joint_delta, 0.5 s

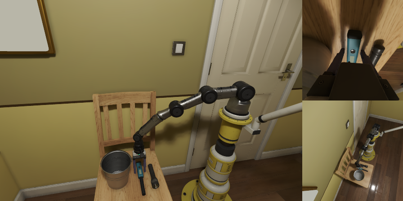R joints 11 98 13 28 20 46 64, 547 -49 471, 0 26 -97, -100 0 0, 52. Camera 648 648 1320, -20 -88 -44, -98 21 3

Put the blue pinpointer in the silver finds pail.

R500501499499500501500472
